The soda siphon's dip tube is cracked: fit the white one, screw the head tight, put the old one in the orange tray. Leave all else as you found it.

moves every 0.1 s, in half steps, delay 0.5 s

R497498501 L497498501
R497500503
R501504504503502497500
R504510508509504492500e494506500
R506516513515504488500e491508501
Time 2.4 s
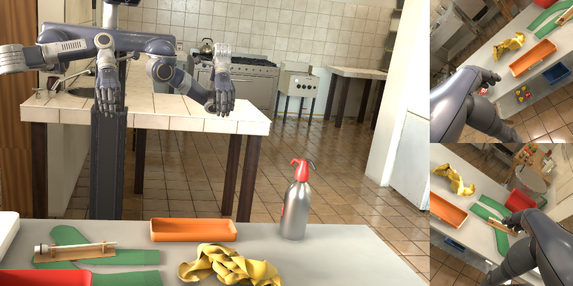C516 R426582592515599501522498403096t515488623i521606624m504606625r487607622l472604602e340549590 L512583639500600500484500599096t515512623i521394624m504394625r487393622l472396602e509590714

R509522518518508485500e490518499 L497498503
R511526523525510481500e485522499
R516532528533514477500e483522501
R519532532539518473500e480528502
R521532537544522468500e480534504
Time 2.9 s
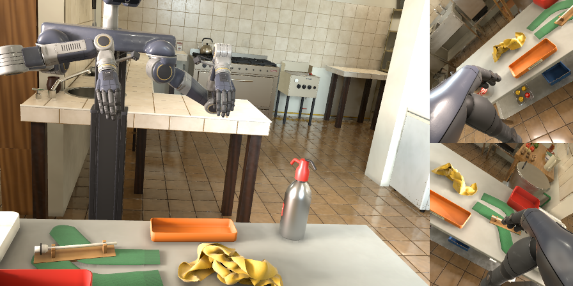C516 R427584593519598505521502402096t515488623i521606624m504606625r487607622l472604602e339550590 L512583639500600500484500599096t515512623i521394624m504394625r487393622l472396602e509590714

R521530543553528467500e471536505
R524522548560532465500e470540507
R526516549566536465500e470546509
R525510546575540464500e470550513
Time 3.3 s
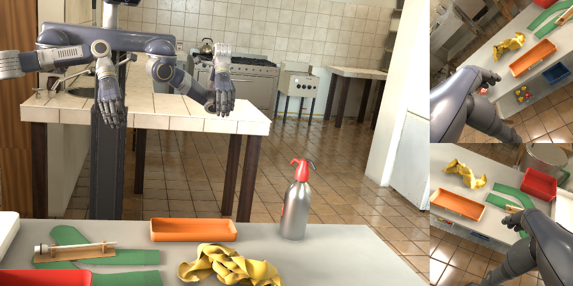C516 R431590599534591523513520403096t515488623i521606624m504606625r487607622l472604602e336554590 L512583639500600500483500599096t515512623i521394624m504394625r487393622l472396602e509590714

R526498542584546465500e465552516
R524488535591550467500e468550519
R522480529599552468500e467552523
R517472518608552469500e468554527
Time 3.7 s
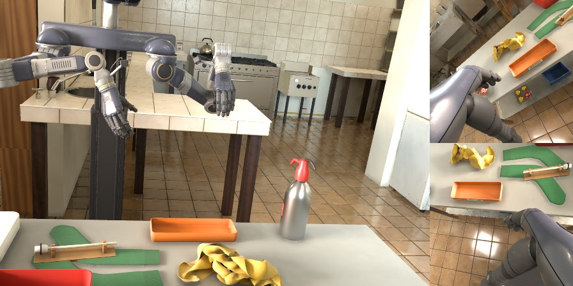C516 R438595609562564546503556418096t515488623i521606624m504606625r487607622l472604602e331561591 L512583639500600500483500599096t515512623i521394624m504394625r487393622l472396602e509590714

R511466504613552470500e468556532
R508464490619552472500e470558534
R501466477623552472500e473558537
R493468464628548471500e475558542
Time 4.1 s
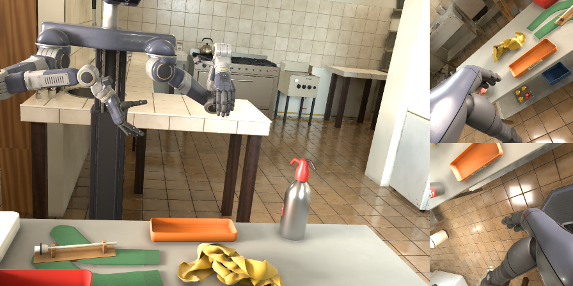C516 R445592617589513543501595469096t515488623i521606624m504606625r487607622l472604602e324572595 L512583639500600500484500599096t515512623i521394624m504394625r487393622l472396602e509590714

R484474453631544468500
R479484444632542466500
R472494440633538462500
R465504440630536459500e490556554
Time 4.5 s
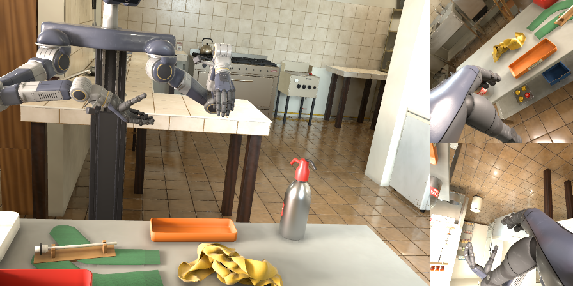C516 R448584615596473496526583549096t515488623i521606624m504606625r487607622l472604602e317584601 L512583639500600500483500599096t515512623i521394624m504394625r487393622l472396602e509590714

R461516440627534456500e494550551
R458524444622532452500e498546550
R454534449616532448500e502544551
R453542457610534448500e504540550
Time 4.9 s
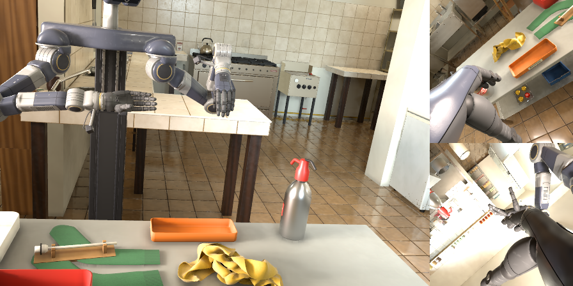C516 R444580601579486441560501580096t515488623i521606624m504606625r487607622l472604602e312596610 L512583639500600500483500599096t515512623i521394624m504394625r487393622l472396602e509590714

R453548463604534448500e507536547
R455552472596532448500e511532544
R458554480589532450500e511530542
R461556489581534453500e513526536
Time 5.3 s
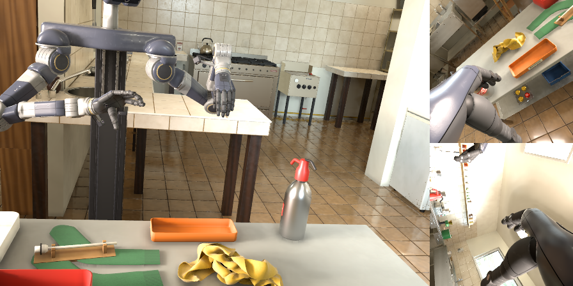C516 R436586587564529429560424524096t515488623i521606624m504606625r487607622l472604602e311607621 L512583639500600500484500599096t515512623i521394624m504394625r487393622l472396602e509590714

R463554496573534457500e514522534
R468552502564532460500e514520532
R471546505556530464500e514518528
R476542509550528470500e514518522
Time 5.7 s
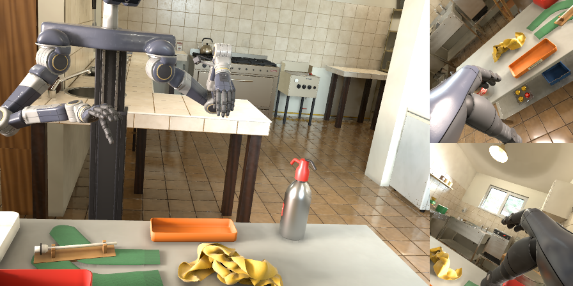C516 R426598580566553446522418447096t515488623i521606624m504606625r487607622l472604602e312615632 L512583639500600500484500599096t515512623i521394624m504394625r487393622l472396602e509590714

R479536512542524474500e513514519
R483532513535520478500e511510518
R485524512527516484500e509508516
R489518509521512488500e509506511
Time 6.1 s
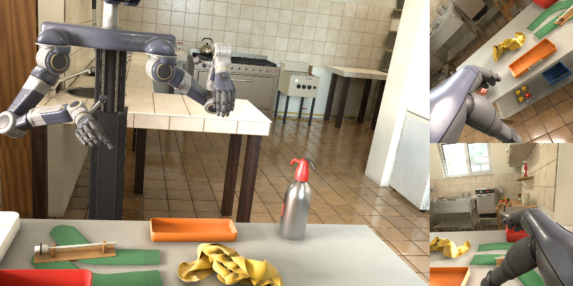C516 R419610580572556459483457411096t515488623i521606624m504606625r487607622l472604602e314620641 L512583639500600500483500599096t515512623i521394624m504394625r487393622l472396602e509590714

R491512508513508492500e506504506
R494506504507506498500e504502501
R497500503502502501500
R497498501500500500500
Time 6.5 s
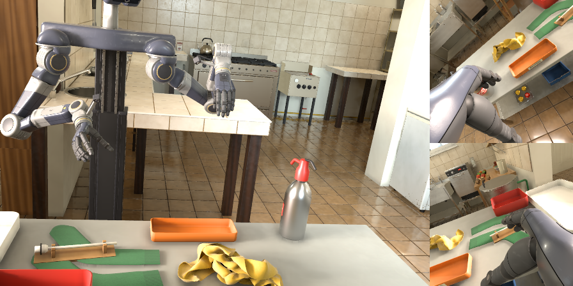C516 R416617582576553463462490408096t515488623i521606624m504606625r487607622l472604602e317623645 L512583639500600500484500599096t515512623i521394624m504394625r487393622l472396602e509590714

hold
hold
hold
hold
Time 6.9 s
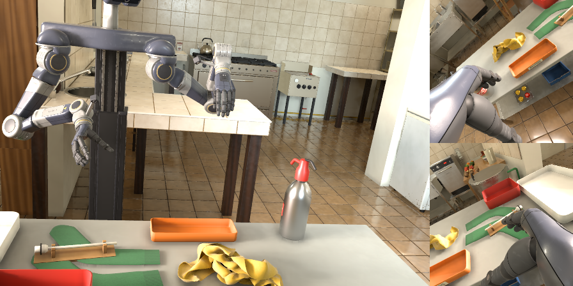C516 R414620583576553463456500410096t515488623i521606624m504606625r487607622l472604602e318624647 L512583639500600500484500599096t515512623i521394624m504394625r487393622l472396602e509590714

R497498503
hold
R497498503
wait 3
L497500503
L498504506
L497510508503498503500
L499518510504498506500
L497526514506498508500e487510515
L496532518507498511500e482510521
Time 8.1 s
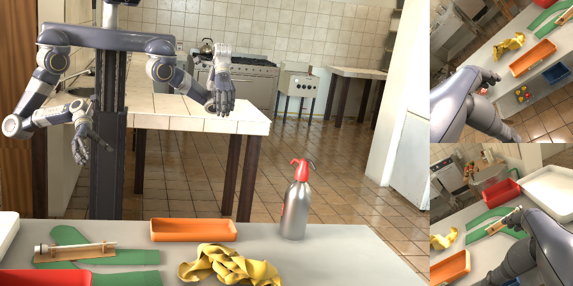C516 R414620583576553463457500410096t515488623i521606624m504606625r487607622l472604602e318624647 L512583639500600500483500599096t515512623i521394624m504394625r487393622l472396602e509590714

L495538521508498513500e478514522
L492544525508496515500e471520522
L489550528509496518500e466522525
L484556528508496520500e462524525
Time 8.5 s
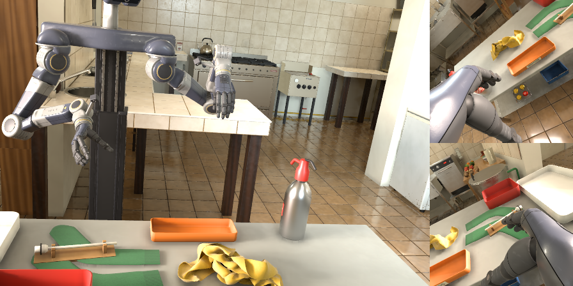C516 R414620583576553463457500410096t515488623i521606624m504606625r487607622l472604602e318624647 L512585640497600502483498598096t515512623i521394624m504394625r487393622l472396602e507591715

L480560529508498522500e458526526
L473562529509498524500e456526525
L466564531508498526500e450526523
L459566528506498527500e444530521
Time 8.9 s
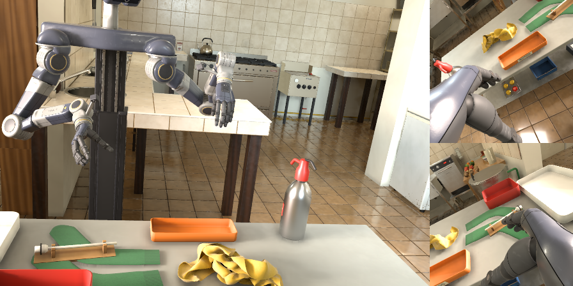C516 R414619583576553463457500410096t515488623i521606624m504606625r487607622l472604602e318624647 L511594644487599507481490598096t515512623i521394624m504394625r487393622l472396602e502595719

L452564524503498528500e439532518
L445562519502498532500e437532513
L436560514499500534500e434532507
L430556506496502532500e432534502
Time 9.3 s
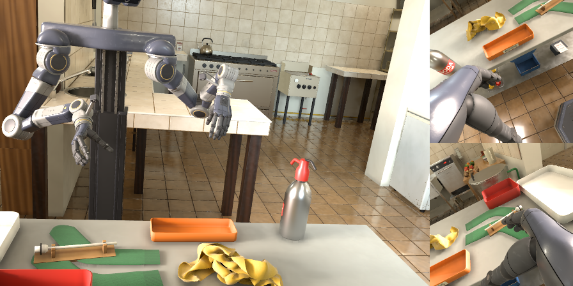C516 R414620583576553463457500410096t515488623i521606624m504606625r487607622l472604602e318624647 L506607650471595513482481596096t515512623i521394624m504394625r487393622l472396602e493600725

L425548498492502531500e430534495
L422542488489504532500e430532487
L420534480485504533500e433532480
R497500501 L420524469483504532500e435532474
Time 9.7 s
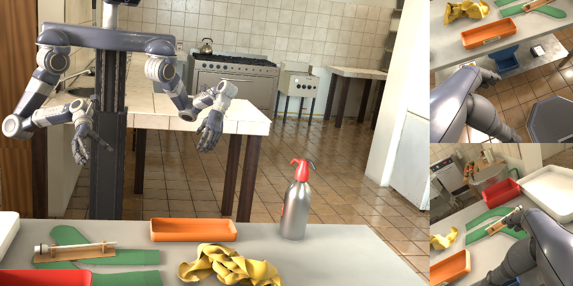C516 R414619583576553463457500410096t515488623i521606624m504606625r487607622l472604602e318624647 L495621656450585515485474596096t515512623i521394624m504394625r487393622l472396602e480607729

L421514459480506529500e438532464
L424504451475508525500e443530458
L430494445471508522500e447528451
L437484437470508520500e455528445
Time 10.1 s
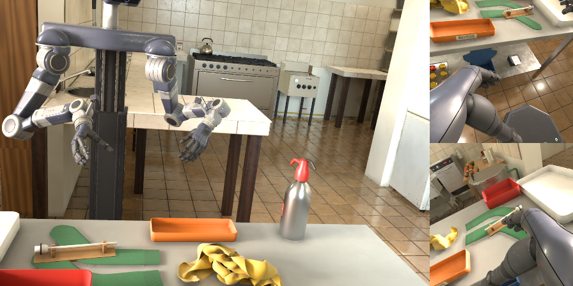C516 R414619583576553463457500410096t515488623i521606624m504606625r487607622l472604602e318624647 L478632655430571512494477597096t515512623i521394624m504394625r487393622l472396602e464615728

L444476433467508516500e463526439
L453468432466508512500e470524437
L462462432466508508500e480522434
L470458433465510503500e491518434
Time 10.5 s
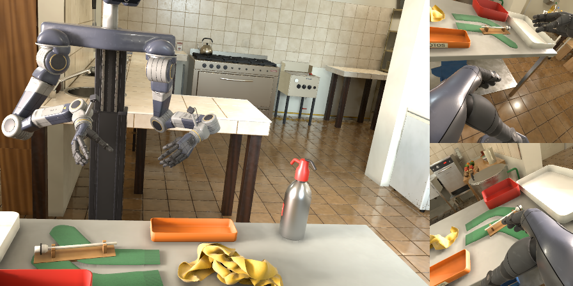C516 R414620583576553463457500410096t515488623i521606624m504606625r487607622l472604602e318624647 L461635646416555506502492600096t515512623i521394624m504394625r487393622l472396602e451622720

L477454435465510499500e501516433
L486452441466510495500e511512436
L493454447467510491500e520510439
L498456451470510488500
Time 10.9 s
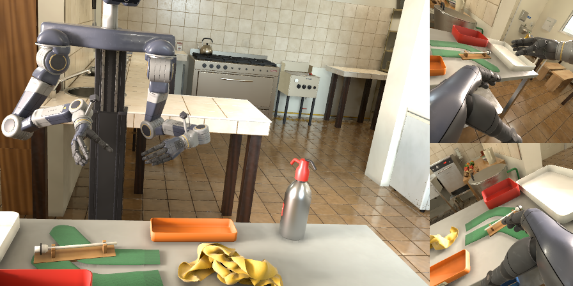C516 R414620583576553463457500410096t515488623i521606624m504606625r487607622l472604602e318624647 L448630630410544499508517598096t515512623i521394624m504394625r487393622l472396602e442627707

L504460457473510485500
L508464465474510483500e543500453
L512470470477510480500e552498465
L517476474480508477500e557496468
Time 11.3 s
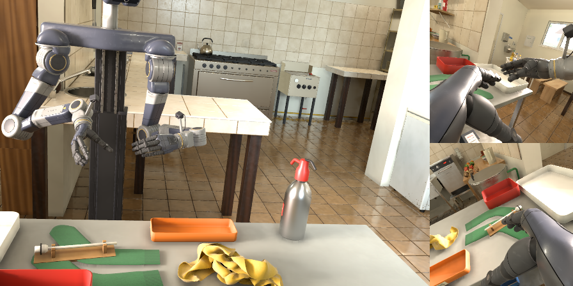C516 R414620583576553463457500410096t515488623i521606624m504606625r487607622l472604602e318624647 L443621616410544495516542590096t515512623i521394624m504394625r487393622l472396602e443631692

L517484480485510476500e557492475
L522492486487510475500e559490482
L524498491491508476500e558488490
L525504496494506475500e558486496
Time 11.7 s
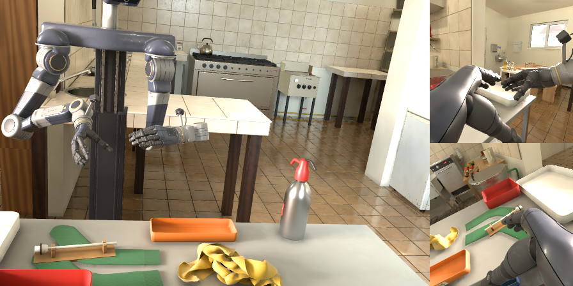C516 R414620583576553463457500410096t515488623i521606624m504606625r487607622l472604602e318624647 L444612605415553493529557577096t515512623i521394624m504394625r487393622l472396602e450632680

L527508501498506476500e556484502
L528512505499506477500e555482506
L529516508501506477500e551482511
L530520510503506480500e548482514
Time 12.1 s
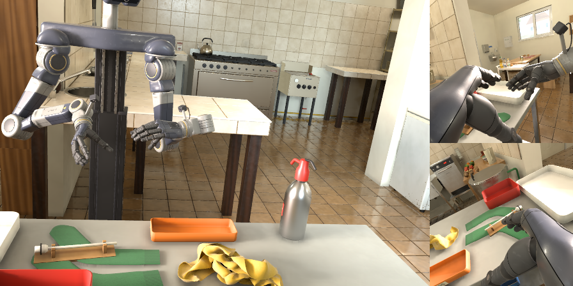C516 R414620583576553463457500410096t515488623i521606624m504606625r487607622l472604602e318624647 L449609600426567491545559567096t515512623i521394624m504394625r487393622l472396602e463630675

L529522514504506480500e545482517
L528522516506504483500e540482518
L528522518508502484500e535482520
L525522519507502485500e532482519
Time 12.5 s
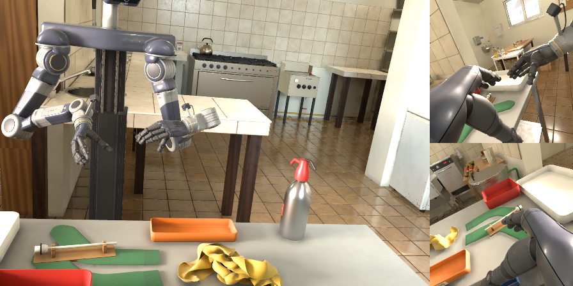C516 R414620583576553463457500410096t515488623i521606624m504606625r487607622l472604602e318624647 L455612600439579493558551563096t515512623i521394624m504394625r487393622l472396602e475627675

L523520518506502487500e528484518
L520518517506502489500e524484516
L518514516505502491500e521486513
L514512515504502493500e517488512
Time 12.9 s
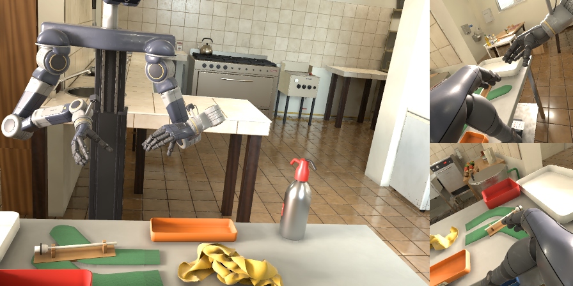C516 R414620583576553463457500410096t515488623i521606624m504606625r487607622l472604602e318624647 L463617603451587498567540562096t515512623i521394624m504394625r487393622l472396602e485623679

L511510512504502495500e512490508
L508506509504500495500e509492505
L504504506e505496504
hold
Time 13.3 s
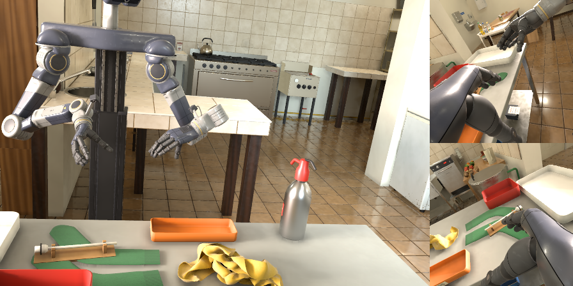C516 R414620583576553463457500410096t515488623i521606624m504606625r487607622l472604602e318624647 L468622607459591503571530563096t515512623i521394624m504394625r487393622l472396602e491620683

hold
hold
hold
L497498503
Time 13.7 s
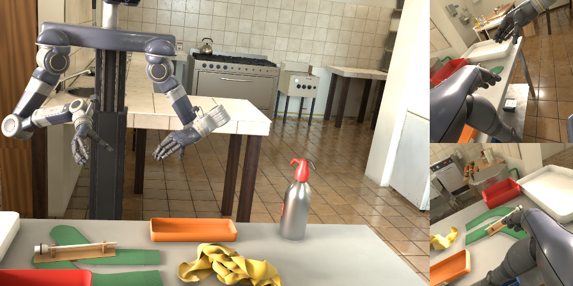C516 R414620583576553463457500410096t515488623i521606624m504606625r487607622l472604602e318624647 L472625609463593507573524564096t515512623i521394624m504394625r487393622l472396602e493618686

L496498505
hold
L497498501
L497498501
hold
B501501501
B503507503
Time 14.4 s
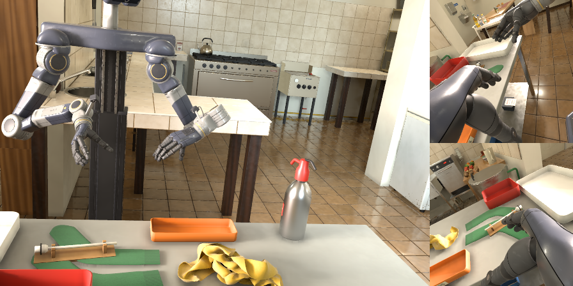C516 R414620583576553463457500410096t515488623i521606624m504606625r487607622l472604602e318624647 L472625609464593507573524564096t515512623i521394624m504394625r487393622l472396602e493618686

B506516507
B510525511
B514533516
B517541519
B519548522
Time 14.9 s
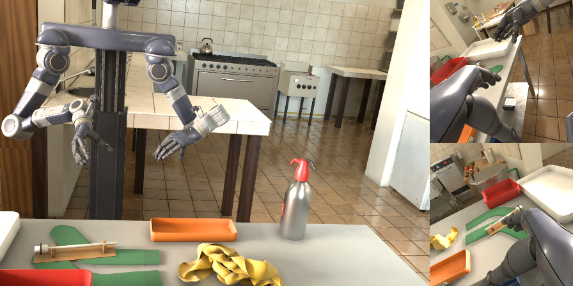C516 R414619583577553464457500410096t515488623i521606624m504606625r487607622l472604602e318624647 L472625610464593507573524564096t515512623i521394624m504394625r487393622l472396602e493618686

B521554525
B522558527
B523561528
B524563529
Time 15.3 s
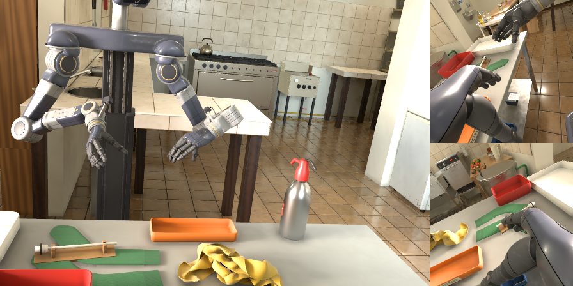C516 R431620581578553467460500408096t515488623i521606624m504606625r487607622l472604602e330624642 L487625610464593505571524567096t515512623i521394624m504394625r487393622l472396602e504618687

B525563529
B524562529
B523560528
B522556526
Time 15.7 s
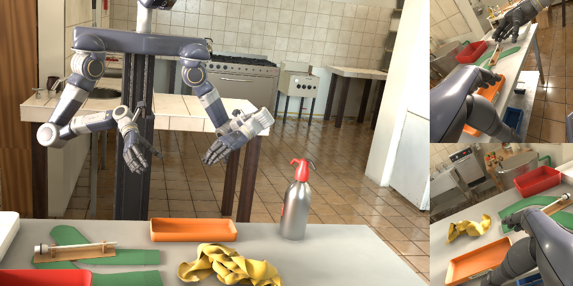C516 R465620579580553473468500405096t515488623i521606624m504606625r487607622l472604602e358624633 L519625612463593503565524572096t515512623i521394624m504394625r487393622l472396602e528618690

B520551523
B518544520
B515537517
B512529514
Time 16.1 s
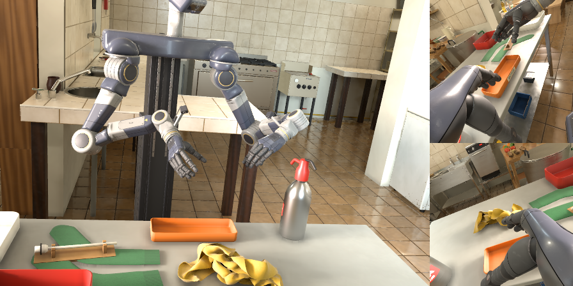C516 R504620581582553480476500403096t515488623i521606624m504606625r487607622l472604602e393624624 L555625618463593499559524577096t515512623i521394624m504394625r487393622l472396602e557618697

B508520510
B504511505
hold
hold
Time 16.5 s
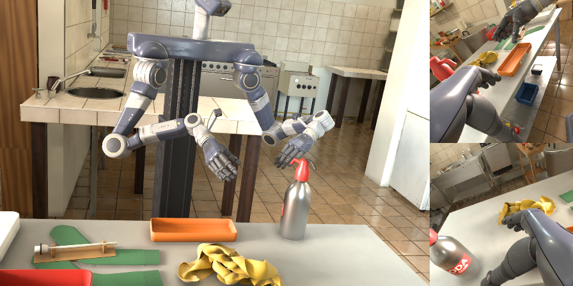C516 R534620584583553485483500402096t515488623i521606624m504606625r487607622l472604602e421624620 L583625625463593497553524581096t515512623i521394624m504394625r487393622l472396602e580618704

hold
hold
hold
hold
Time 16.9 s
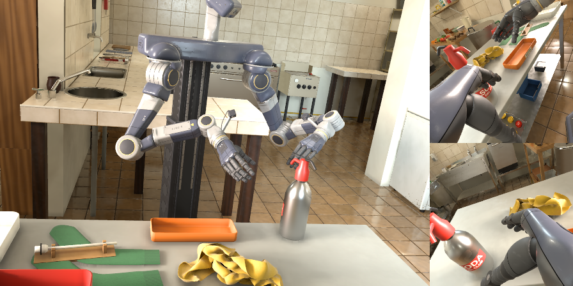C516 R545620586584553487485500401096t515488623i521606624m504606625r487607622l472604602e433624618 L592625628463593496551524582096t515512623i521394624m504394625r487393622l472396602e589618707

hold
hold
hold
R503506497501498498500 L496486494499500497500t500496501i500505501m500505500r500505500l500503502
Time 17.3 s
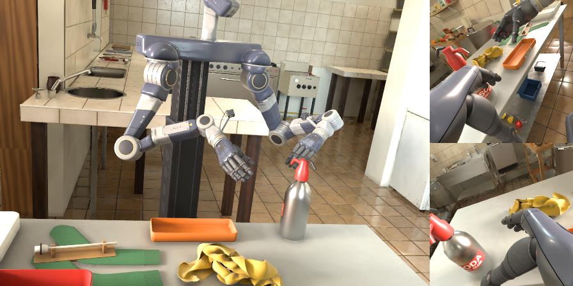C516 R544620586584553487485500401096t515488623i521606624m504606625r487607622l472604602e433624618 L591625628463593496551524582096t515512623i521394624m504394625r487393622l472396602e589618707

R510518489499494496500 L497468484497502495500
R518534477498490493500 L493444470494502492500i500506501m500505500r500505500l500503502
R525548468499486489500 L489424456491504489500t500494500i500505500m500505500r500505500l500504502
R532558460500484487500 L488412447491504484500t500496501i500502500m500501500r500505500l500504502
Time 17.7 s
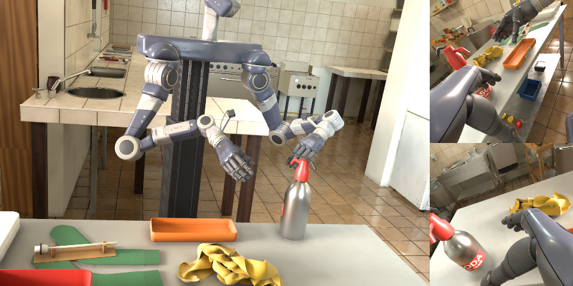C516 R544620586584553487485500401096t515488623i521606624m504606625r487607622l472604602e434624618 L591625628463593496551524582096t515512623i521394624m504394625r487393622l472396602e590618707

R536562457501482485500 L486410441489504482500t500486502i500506501m500503500e567440453
R535560459499482485500 L486414434487506481500t500496501i500502500e563436445
R531552464498486487500 L486420430485506480500t500488501i500506501m500504500e553436437
R521538475499490491500 L482430422484506478500t500503499i500499500m500501500
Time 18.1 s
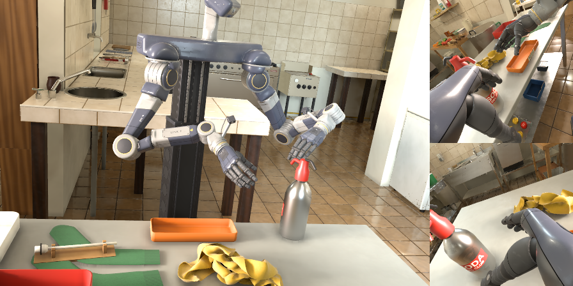C516 R548625583586550492491500400096t515488623i521606624m504606625r487607622l472604602e432623617 L591616623468594493553524581093t515508624i521401625m504399625r488399622l472399604e594615705

R513522487500494494500 L482442416483508475500t500506499i500497500
R504510495 L481462411483508475500i500496499
L483480412483506475500
L486496434485504480500
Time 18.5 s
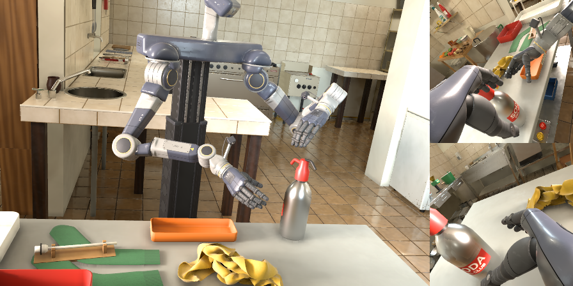C516 R556638574591541503504500400096t515488623i521606624m504606625r487607622l472604602e432622615 L589597609481597487560522577079t515498626i521406626m504402625r488403622l472402606e608603695

L491504459490504486500
L496506482
L499502497
hold
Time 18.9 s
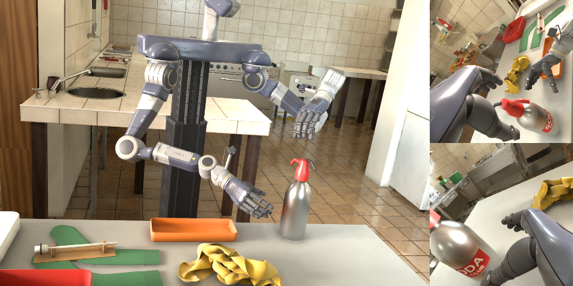C516 R559642571593537507508500400096t515488623i521606624m504606625r487607622l472604602e435624616 L586587589497597477568519571084t515503625i521404626m504403625r488403622l472402606e615590679

hold
hold
hold
R509504503 L498504499503502499500t500493500i500509500m500508500r500508500l501505502e503492497
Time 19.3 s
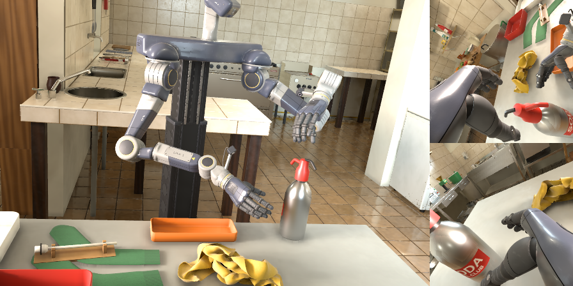C516 R559642571593537507507500400096t515488623i521606624m504606625r487607622l472604602e435624617 L585587581505596471571517568085t515503625i521403625m504403625r488403622l472402606e615587671

R525508506500498500500 L499512496506506500500t500490500i500512500m500512500r500512500l501508503e503488491
R547516510 L501522490513512500500t500490499i500512500m500512500r500512500
R564520511e564510498 L501534485519516500500t500491499i500505500m500505500r500505500l500509502
R570522511e568506493 L503542480523518501500t500498500i500504500m500504500r500504500
R566516510e566500484 L503544480525520502500i500501500m500501500r500502500
R563510508 L500548481523520499500t500494500i500504500m500503500
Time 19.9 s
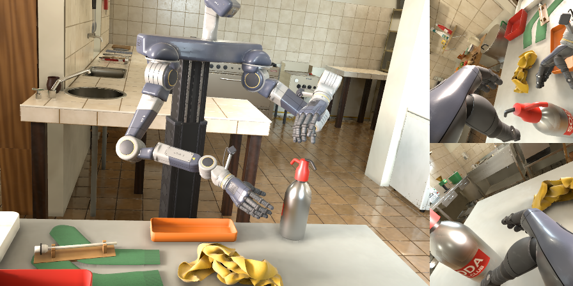C516 R560642571593537507507500400096t515488623i521606624m504606625r487607622l472604602e436624617 L585588581505596472572516568083t515502625i521405625m504404625r488404622l472403606e615587672

R557504506 L499554483522518499500t500497500i500501500m500501500
R544502506 L499558489515512501500t500494500i500504500m500502500
R530500504 L499558496t500501500i500499500m500501500
R516498503 L497546501
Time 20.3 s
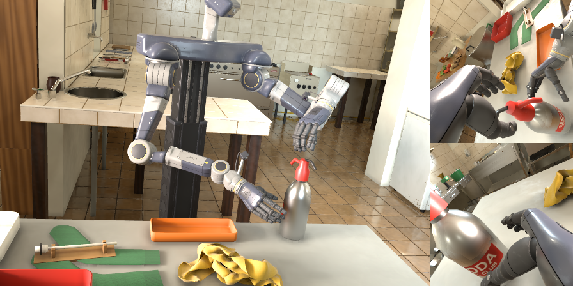C516 R573647573592537508509500400096t515488623i521606624m504606625r487607622l472604602e448626616 L586595578502599484579508561060t515491624i521416625m504415625r488415622l473415610e614584665

L497530503
R499498504 L497514503
Ri500498501 L497504501
hold
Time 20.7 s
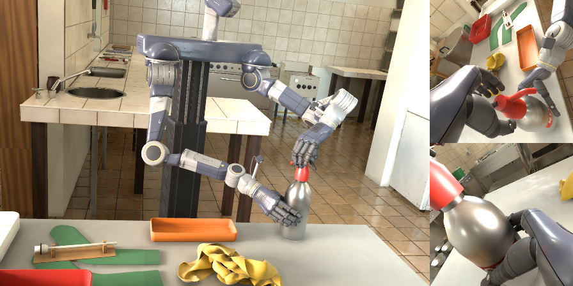C516 R585649574592537508508500400096t515488623i521606624m504606625r487607622l472604602e460625612 L587607574500600500586500551054t515488625i521419625m504418625r488417622l473416610e611582657

hold
Rt500504501m500496500r500496500l500497502 L499498504t500496500i500504500m500504500r500504500l500503500
Rt500511501m500488500r500488500l500491505 L499496504t500488500i500512500m500512500r500512500l500511500
Rt500512501i500499500m500488500r500488500 Li500512500m500512500r500512500
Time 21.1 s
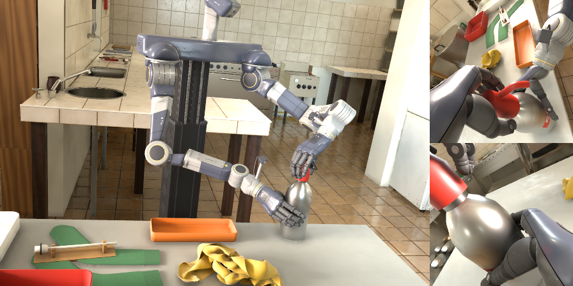C516 R587649574592537508508500400096t515488623i521607624m504606625r487607622l472604602e462624611 L587614574500600500586500551055t515489625i521418625m504418625r488417622l473416610e610586658

Rt500513500m500488500r500488500l501491504 Lt500489500i500512500m500512500r500512500l500510499
Rt500504501i500496501m500499500r500499500l501500500 Lt500496499i500502499m500500499r500504500
Rt500515502i500491503m500496500r500499500l500502499 Lt501484496i500507498m500502498l500502500
Rt500527501i500485504m500492500r500498501 Lt502473492i499512496m500504497
Rt501532500i500485504m500490500r500495501 L499498502500498500500t502471491i499515496m500507497
